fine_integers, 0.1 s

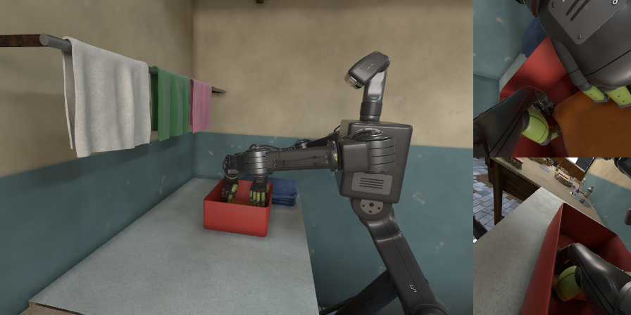R 389 -104 44, -13 2 -99, 4 100 1, 30, tips 14 24 124, 21 69 125, 4 70 125, -12 67 121, -28 69 109. L 551 -83 44, 12 22 -97, -19 96 20, 29, tips 15 -25 124, 21 -69 126, 4 -68 126, -13 -68 122, -28 -69 109. Base. Camera 198 921 487, 30 -93 -21, -95 -32 4
38948,-10357,4449,-557,-30056,-255,3022,1435,2407,12429,2068,6869,12516,399,6988,12511,-1236,6659,12121,-2800,6867,10920,55064,-8317,4388,-2669,29667,3217,2853,1476,-2475,12436,2078,-6903,12563,400,-6752,12573,-1305,-6788,12188,-2776,-6918,10932,0,0,0

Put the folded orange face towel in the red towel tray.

38946,-10354,4538,-569,-30060,-255,2706,1535,2607,12429,2068,6769,12516,399,6789,12511,-1238,6801,12121,-2824,6882,10902,55084,-8337,4456,-2676,29690,3103,2689,1497,-2543,12394,2079,-6756,12479,381,-6852,12626,-1303,-6833,12187,-2761,-6909,10916,1,2,-3
